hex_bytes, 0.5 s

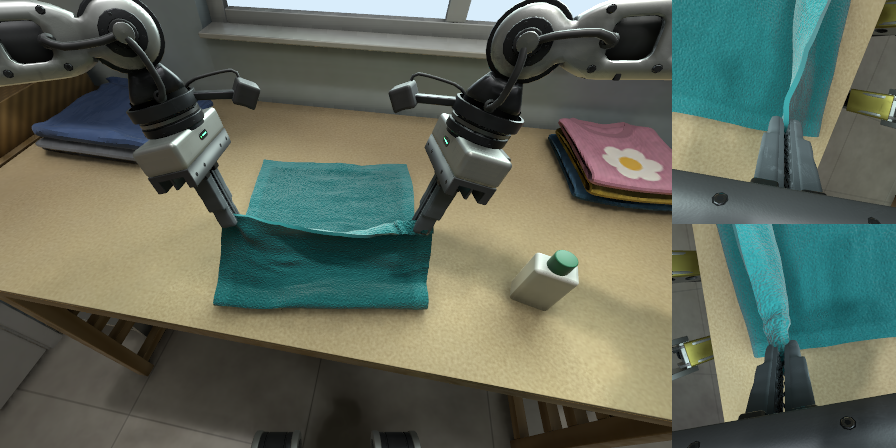R 112 301 257, -27 94 -19, 4 21 98, 4. L -142 301 268, 25 95 -21, -5 -21 -98, 3. Base. Head 0 50. Camera 410, 0 77 64, 100 0 0

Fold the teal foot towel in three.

76D9C6A0C8947FB847FB076D62DA0C7707EA7F4F8B800800800800800
